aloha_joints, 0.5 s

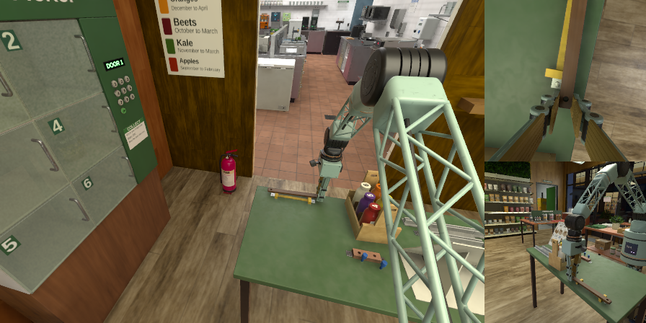R joints -2 59 80 0 41 -90, 950 38 30, 0 0 -100, 100 5 0, 23. Torso joints 147. Base. Camera 65 231 814, 79 20 -57, 24 -97 0
[-0.042, 1.026, 1.398, -0.002, 0.720, -1.579, 0.13, 0.147, 0.000, 0.000, 0.000]

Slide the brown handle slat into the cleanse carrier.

[-0.038, 0.961, 1.438, -0.004, 0.743, -1.462, 0.00, 0.147, 0.000, 0.000, 0.000]
